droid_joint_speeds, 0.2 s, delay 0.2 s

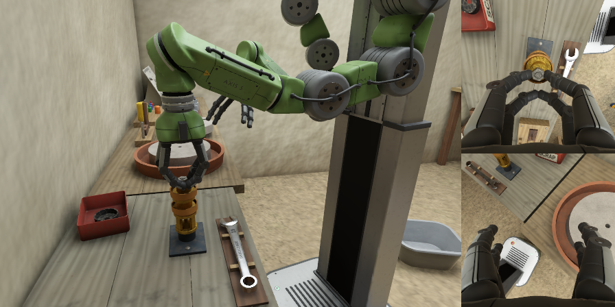R joints 32 -30 14 148 154 149 169, 328 -192 185, 46 34 -82, 50 -86 -9, 126, tips 18 -74 147, 18 74 147, -18 74 147, -18 -74 147. L joints -7 7 57 50 118 150 120, 560 143 160, 0 0 -100, -100 8 0, 15, tips 19 15 147, 18 -16 147, -18 -5 143, -18 6 143. Torso joints 745. Base. Camera 670 680 425, -35 -87 -36, -93 37 -1

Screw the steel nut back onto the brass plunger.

[0.00, 0.00, 0.00, 0.00, 0.00, 0.00, 0.00, 0.00, 0.000, 0.000, 0.000, 0.000, 0.000, 0.000, 0.000, 0.000, 0.000, 0.000, 0.000, 0.000, -0.04, 0.07, 0.16, -0.35, 0.24, -0.31, -1.83, 0.99, 0.000, 0.000, 0.000, 0.000, 0.000, 0.000, 0.000, 0.000, 0.000, 0.000, 0.000, 0.000, 0.000, 0.000, 0.000, 0.00]
